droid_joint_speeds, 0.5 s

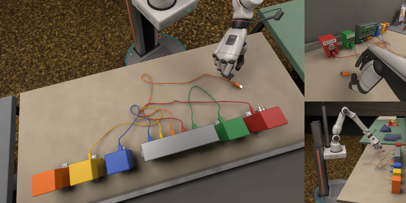R joints -11 17 124 -90 45 155, 648 -28 882, 49 8 -87, 17 -98 1, 15, tips 24 41 154, 24 93 157, 9 61 105, -14 57 94, -30 56 84. Torso joints 479. Base. Camera 715 -522 1510, -29 16 -94, 60 80 -4

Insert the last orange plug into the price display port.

[-0.01, -0.03, 0.08, -0.08, -0.05, 0.10, 0.89, 0.000, 0.000, 0.000, 0.000, 0.000, 0.000, 0.000, 0.000, 0.000, 0.000, 0.000, 0.000, 0.000, 0.000, 0.000, 0.000, 0.000, 0.000, 0.000]
